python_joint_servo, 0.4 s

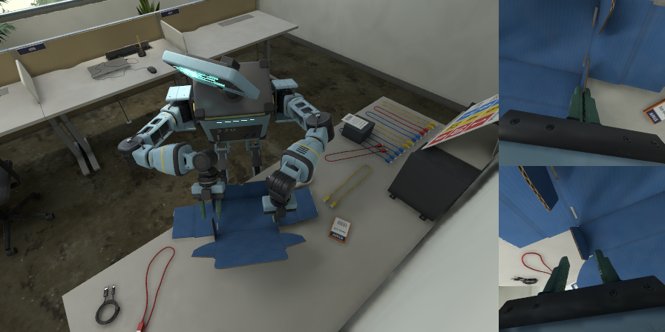R joints 128 31 -84 103 -116 88 -101, 610 -120 111, 56 -2 -83, 11 99 5, 46. L joints 139 16 -106 62 -70 87 -136, 635 121 84, 0 -2 -100, -1 100 -2, 2. Torso joints 325. Base. Camera 1104 3 912, -67 3 -74, 9 99 -4
right.servo_j([2.238, 0.538, -1.473, 1.795, -2.023, 1.529, -1.767])
right.gripper.move(0.046)
left.servo_j([2.423, 0.278, -1.846, 1.080, -1.223, 1.525, -2.371])
left.gripper.move(0.002)
torso.move(0.325)
base.move(0.000, 0.000, 0.000)

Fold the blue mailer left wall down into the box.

right.servo_j([2.217, 0.474, -1.361, 1.634, -1.783, 1.737, -1.281])
right.gripper.move(0.063)
left.servo_j([2.543, 0.450, -1.936, 1.649, -1.573, 1.235, -1.915])
left.gripper.move(0.000)
